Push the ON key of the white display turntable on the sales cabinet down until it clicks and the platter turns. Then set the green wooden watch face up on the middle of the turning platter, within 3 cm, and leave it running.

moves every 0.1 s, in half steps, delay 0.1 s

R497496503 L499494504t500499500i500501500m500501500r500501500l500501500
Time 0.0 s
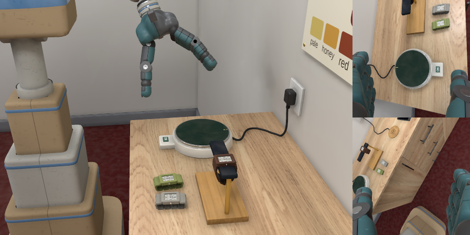C527 R390567401560579484428543445156t500404681i543593684m514593684r486593684l457593684e324561475 L498591487539582458408536483157t500597680i543407683m514407683r486407683l457407683e516507579

L500500500498504500500t500494500i500506500m500506500r500506500l500506500
L498506492496510499500t500488500i500512500m500512500r500512500l500512500
L501520484490518494500t500488500i500512500m500512500r500512500l500512500
L505536474485526489500t500489500i500511500m500511500r500511500l500511500
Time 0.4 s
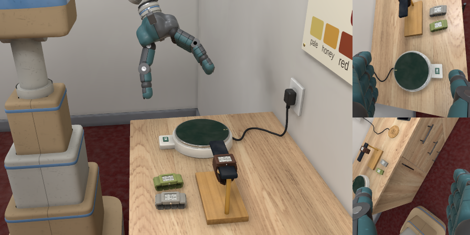C527 R390567400560579484428543445156t500404681i543593684m514593684r486593684l457593684e324561475 L498593485538580454408536488149t500590681i543415684m514415684r486415684l457415684e516509580

L505544476486530485500t500490499i500511500m500511500r500511500l500511500
L505548485487528478500t500490500i500511500m500511500r500511500l500511500
L504550491488526474500t500490500i500511500m500511500r500511500l500511500
L502552500493522469500t500490500i500511500m500511500r500511500l500511500
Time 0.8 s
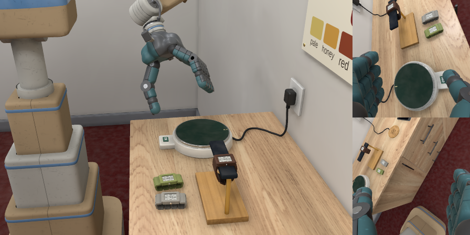C527 R390567401560579484428543445156t500404681i543593684m514593684r486593684l457593684e324561475 L500604479536571439412548503124t500578681i543428684m514428684r486428684l457428684e505541596

L498554509499518466500t500490500i500510500m500510500r500510500l500510500
L494544511500512473500t500490500i500504500m500504500r500504500l500504500
L494530511500506482500t500501500i500499500m500499500r500499500l500499500
L495514507502502491500t500493500i500503500m500503500r500503500l500503500
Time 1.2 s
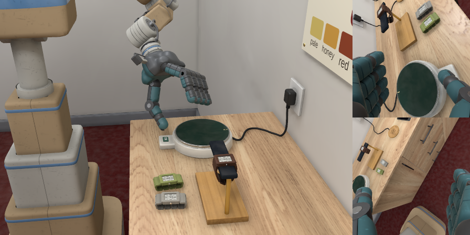C527 R390567401560579484428543445156t500404681i543593684m514593684r486593684l457593684e324561475 L499615480543562434425565513105t500568681i543437684m514437684r486437684l457437684e482566607

L497502505502502498500t500498500i500502500m500502500r500502500l500502500
hold
hold
Lt500490500i500505500m500505500r500505500l500505500
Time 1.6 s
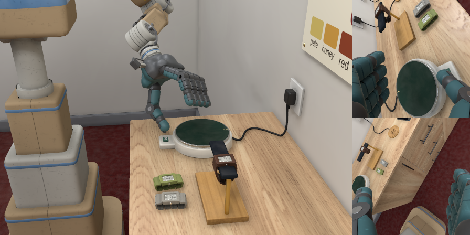C527 R390567401560579484428543445156t500404681i543593684m514593684r486593684l457593684e324561475 L499616481543562434427567515102t500566681i543438684m514438684r486438684l457438684e478569608

Lt500498500i500501500m500501500r500501500l500501500
Lt500494500i500503500m500503500r500503500l500503500
L495492503t500502500i500498500m500498500r500498500l500498500
hold
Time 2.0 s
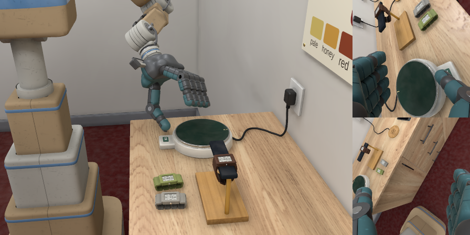C527 R390567401560579484428543445156t500404681i543593684m514593684r486593684l457593684e324561475 L499616481543562434427567515096t500562681i543441684m514441684r486441684l457441684e478569608

hold
hold
hold
hold
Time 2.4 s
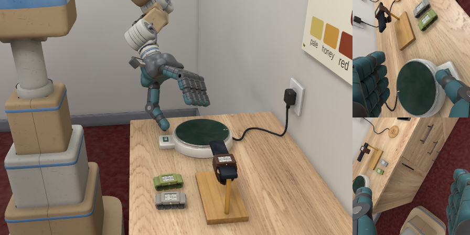C527 R390567401560579484428543445156t500404681i543593684m514593684r486593684l457593684e324561475 L499616481543562434427567515099t500564681i543439684m514439684r486439684l457439684e478569608

L498500500498498500500
L498504498498496502500
L498506498
L498506498500498502500
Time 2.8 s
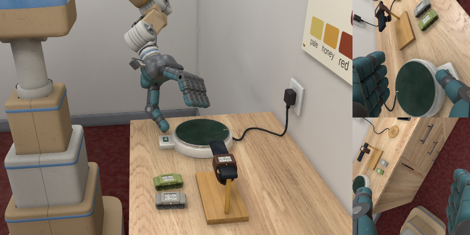C527 R390567401560579484428543445156t500404681i543593684m514593684r486593684l457593684e324561475 L499617480544562435426566513099t500564681i543439684m514439684r486439684l457439684e476570608

L498506500501496504500
L500506502
L500508502498496502500
L498506502
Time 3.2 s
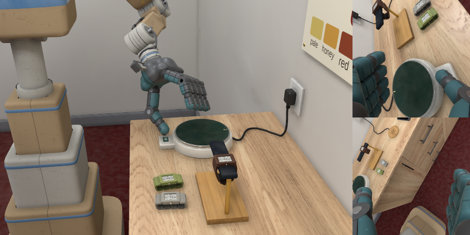C527 R390567401560579484428543445156t500404681i543593684m514593684r486593684l457593684e324561475 L499619480544563436424564512099t500564681i543439684m514439684r486439684l457439684e475572607

L498506502500498502500
L498506502
L500506502500498502500
L500506502500496502500
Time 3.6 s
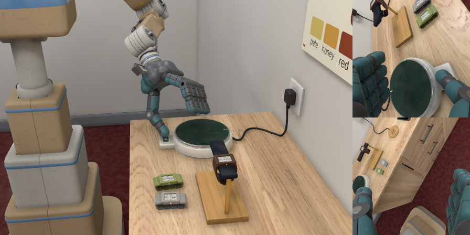C527 R390567401560579484428543445156t500404681i543593684m514593684r486593684l457593684e324561475 L499622480544564437423563510099t500564681i543439684m514439684r486439684l457439684e473573607

L498506502
L498508502500498502500t500501499
L498496502500500500500
hold
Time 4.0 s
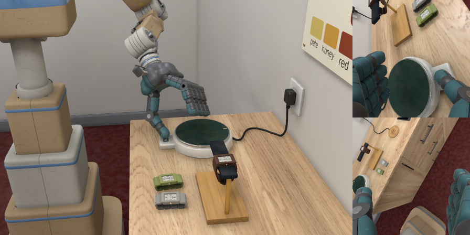C527 R390567401560579484428543445156t500404681i543593684m514593684r486593684l457593684e324561475 L499623480544565437422562509097t500562681i543439684m514439684r486439684l457439684e472574606

Lt500504499
L498496502
hold
hold
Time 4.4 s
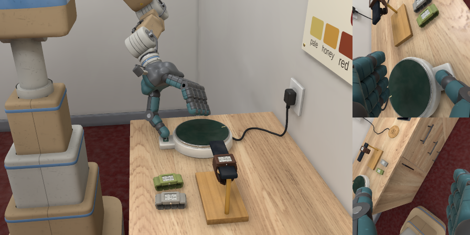C527 R390567401560579484428543445156t500404681i543593684m514593684r486593684l457593684e324561475 L499622480544564437422562509099t500564680i543439684m514439684r486439684l457439684e473574606

L489484498502498500500t500499500
L482470492506502499500t500493501i500506500m500506500r500506500l500506500
L470456474515510495500t500487501i500511500m500511500r500511500l500511500
L464448455525518491500i500511500m500511500r500511500l500511500
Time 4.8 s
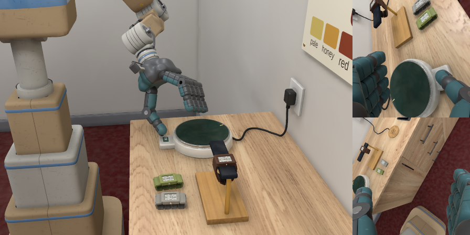C527 R390567401560579484428543445156t500404681i543593684m514593684r486593684l457593684e324561475 L497619479544566439423562513095t500562680i543441684m514441684r486441684l457441684e473575604

L466458438530526489500t500488500i500511500m500511500r500511500l500511500
L474476430535532490500t500489500i500512500m500512500r500512500l500512500
L481490430535536492500t500488500i500512500m500512500r500512500l500512500
L485498432533540493500t500493500i500505500m500505500r500505500l500505500
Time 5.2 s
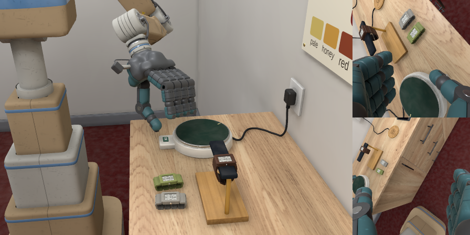C527 R390567400560579484428543445156t500404681i543593684m514593684r486593684l457593684e324561475 L490612465536577447434561543069t500550681i543455684m514455684r486455684l457455684e478581584

L486504434530544496500t500492498i500503499m500503499r500503499l500503499
L488510437528544498500t500498500i500503500m500503500r500503500l500503500
L495518440524546499500t500498500i500502500m500502500r500502500l500502500
L500528443521546502500t500488498i500506499m500506499r500506499l500506499
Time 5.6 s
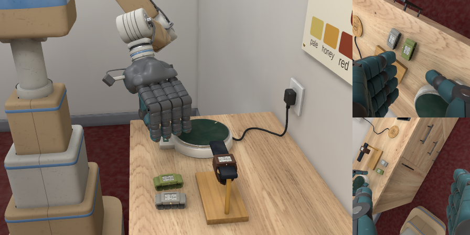C527 R390567401560579484428543445156t500404681i543593684m514593684r486593684l457593684e324561475 L487615450522587456456549576057t500543680i543461684m514461684r486461684l457461684e481582562

L511540457515540503500t500498500i500502500m500502500r500502500l500502500
L518546471511530502500t500494499i500503499m500503499r500503499l500503499
L517538486504518501500t500501500i500500501m500500501r500500501l500500501
L512524497500508500500
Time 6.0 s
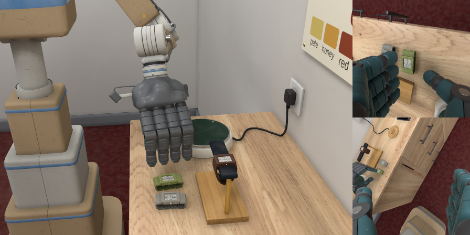C527 R390567400560579484428543445156t500404681i543593684m514593684r486593684l457593684e324561476 L489624440509592462479539590049t500538680i543464683m514464683r486464683l457464683e483579549

L505510505
Lt500501501
hold
L498496500i500500499m500500499r500500499l500500499
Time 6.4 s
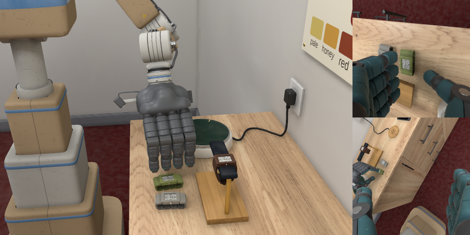C527 R390567401560579484428543445156t500404681i543593684m514593684r486593684l457593684e324561476 L490627440508592462481539590050t500539680i543463684m514463684r486463684l457463684e483579549

hold
hold
Lt500485500i500484501m500484501r500484501l500484501
Lt500479496
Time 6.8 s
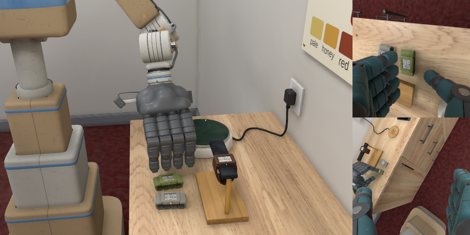C527 R390567400560579484428543445156t500404681i543593684m514593684r486593684l457593684e324561475 L490627440508592462481539590050t500539681i543463683m514463683r486463683l457463683e483579549

Lt500476493i500483501m500483501r500483501l500483501
Lt500476492i500483500m500483500r500483500l500483500
Lt500479492i500483499m500483499r500483499l500483499
Lt500481494i500483499m500483499r500483499l500483499
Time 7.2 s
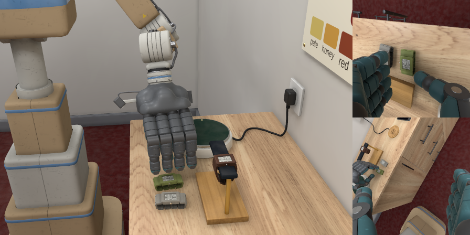C527 R390567401560579484428543445156t500404681i543593684m514593684r486593684l457593684e324561475 L490627440509592462481539590048t500516675i543442685m514442685r486442685l457442685e483580549

Lt500483494i500487499m500487499r500487499l500487499
Lt500484494i500490499m500490499r500490499l500490499
Lt500485494i500493500m500493500r500493500l500493500
hold
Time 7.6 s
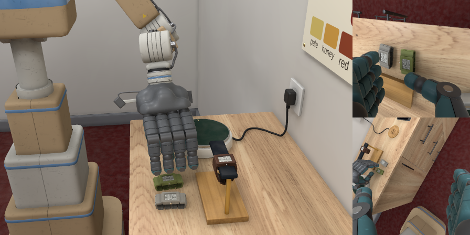C527 R390567401560579484428543445156t500404681i543593684m514593684r486593684l457593684e324561476 L490627440509592462481539590046t500498669i543427683m514427683r486427683l457427683e483580549

hold
L492500508500504500500i500499500m500499500r500499500l500499500
L486508513500506500500
L488522513500504500500
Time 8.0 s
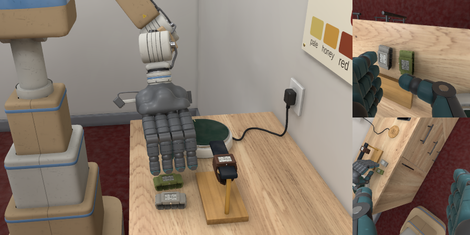C527 R390567401560579484428543445156t500404681i543593684m514593684r486593684l457593684e324561476 L489627441508592462482539590041t500490666i543423684m514423684r486423684l457423684e482580550

L492534510500504500500
L495542507
L499540504
L500532502
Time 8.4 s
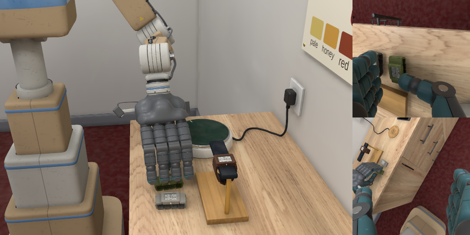C527 R390567401560579484428543445156t500404681i543593684m514593684r486593684l457593684e324561476 L488636442507592462484539591040t500489666i543423684m514423684r486423684l457423684e479582552

L498522500
L498514498
L500506498
hold
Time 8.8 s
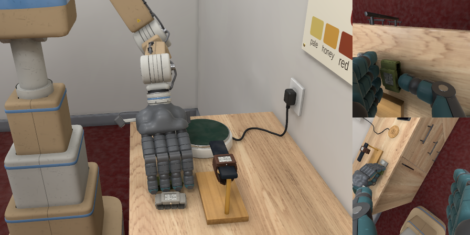C527 R390567401560579484428543445156t500404681i543593684m514593684r486593684l457593684e324561475 L488641442507592462484539591040t500489665i543423684m514423684r486423684l457423684e476584552

hold
hold
Li500502500m500502500r500502500l500502500
Li500511501m500511501r500511501l500511501
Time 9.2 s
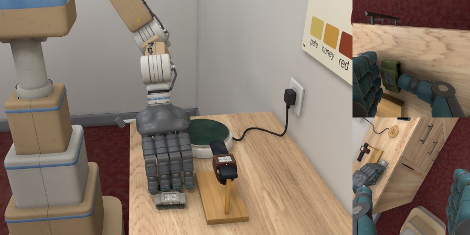C527 R390567401560579484428543445156t500404681i543593684m514593684r486593684l457593684e324561475 L488641442507592462484539591040t500489665i543423684m514423684r486423684l457423684e476584552

Li500511501m500511501r500511501l500511501
L498498500t500501501i500511501m500511501r500511501l500511501
Li500509500m500509500r500509500l500509500
L498498502i500509500m500509500r500509500l500509500
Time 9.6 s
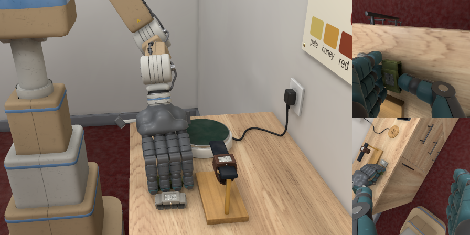C527 R390567401560579484428543445156t500404681i543593684m514593684r486593684l457593684e324561475 L488641441507592462484539591030t500489665i543434685m514434685r486434685l457434685e476584552

Li500510500m500510500r500510500l500510500
Li500511500m500511500r500511500l500511500
Lt500498500i500511500m500511500r500511500l500511500
Lt500496498i500510499m500510499r500510499l500510499
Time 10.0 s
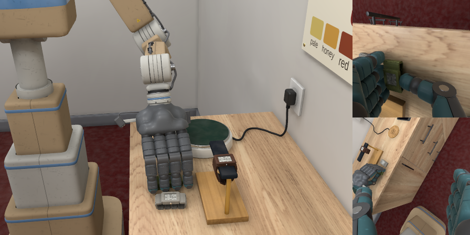C527 R390567401560579484428543445156t500404681i543593684m514593684r486593684l457593684e324561475 L488641441507592461485539591027t500491667i543439684m514439684r486439684l457439684e476584552

Lt500493497
Lt500491495i500509499m500509499r500509499
hold
hold
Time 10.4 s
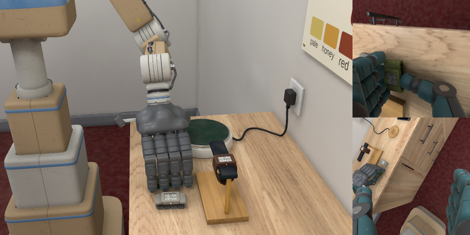C527 R390567401560579484428543445156t500404681i543593684m514593684r486593684l457593684e324561475 L488641441507592461485540591026t500492667i543440684m514440684r486440684l457440684e476584552

L497488505
L495470507
L491440514500496500500
L484422530500492500500
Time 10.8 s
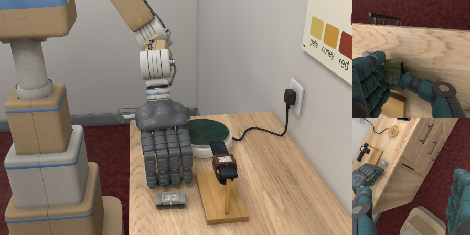C527 R391567400560579484428543445156t500404681i543593684m514593684r486593684l457593684e324561475 L488637442507592462484539591026t500493668i543441683m514441683r486441683l457441683e477584552

L484430557500486500500
L489450582500482500500
L506468593500480500500
L523482595500478502500
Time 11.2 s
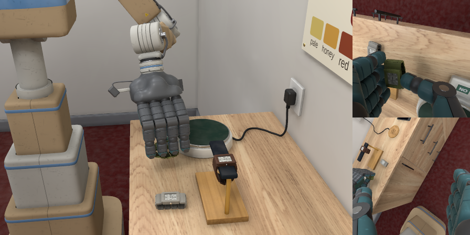C527 R390567401560579484428543445156t500404681i543593684m514593684r486593684l457593684e324561475 L486624456512592462474540588026t500493669i543441683m514441683r486441683l457441683e484580562

L536492592502480502500
L544498589502482502500
L551500585500482502500
L556502580500484500500
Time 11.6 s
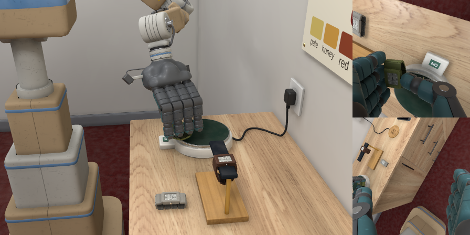C527 R390567401560579484428543445156t500404681i543593684m514593684r486593684l457593684e324561475 L496623476517592465460539583026t500493669i543441683m514441683r486441683l457441683e495566580

L556504568502486500500
L549506557502488500500
L535506539500492500500
L521504522500496500500
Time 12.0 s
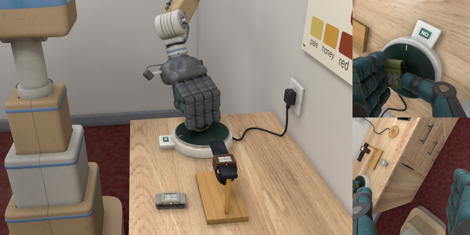C527 R390567401560579484428543445156t500404681i543593684m514593684r486593684l457593684e324561475 L508625489521592467451539578026t500493669i543441683m514441683r486441683l457441683e505545592

L508500510
hold
hold
hold
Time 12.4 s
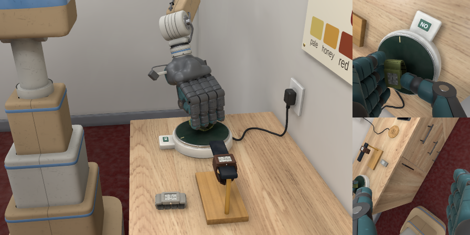C527 R390567401560579484428543445156t500404681i543593684m514593684r486593684l457593684e324561475 L510626491521592467450539578026t500493669i543441683m514441683r486441683l457441683e506541593

L498504502
L498512502
L498514502
L499512504
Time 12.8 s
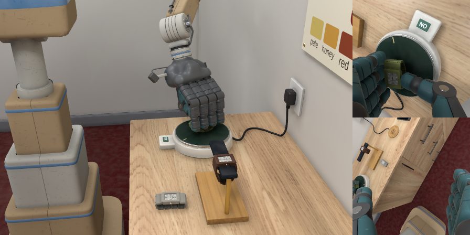C527 R390567401560579484428543445156t500404681i543593684m514593684r486593684l457593684e324561475 L510629491521592467451539578026t500493669i543441683m514441683r486441683l457441683e505544593

L499508504
L498504502
hold
hold
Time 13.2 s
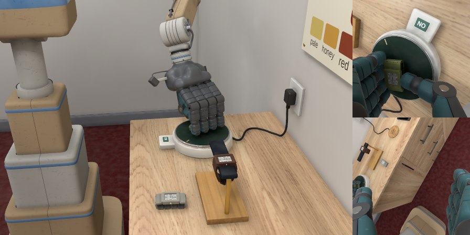C527 R390567401560579484428543445156t500404681i543593684m514593684r486593684l457593684e324561475 L510631491521592467451539578026t500493669i543441683m514441683r486441683l457441683e503548594

hold
Lt500495496i500492500m500492500r500492500l500492500
Lt500492493i500490500m500490500r500490500l500490500
Lt500490490i500487499m500487499r500487499l500487499
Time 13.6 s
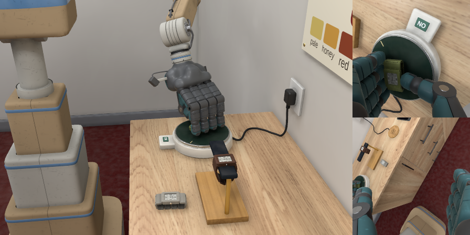C527 R390567401560579484428543445156t500404681i543593684m514593684r486593684l457593684e324561475 L510631491521592467451539578029t500492668i543437683m514437683r486437683l457437683e503548594

Lt500489489i500487499m500487499r500487499l500487499
Li500489499m500489499r500489499l500489499
Lt500496497
Lt500504504i500497501m500497501r500497501l500497501
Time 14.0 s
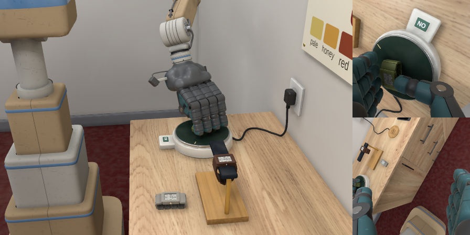C527 R390567401560579484428543445156t500404681i543593684m514593684r486593684l457593684e324561475 L510631491521592467451539578033t500482658i543423683m514423683r486423683l457423683e503548594

Lt500506506i500498501m500498501r500498501l500498501
Lt500507506
Lt500505505i500497501m500497501r500497501l500497501
Li500496500m500496500r500496500l500496500
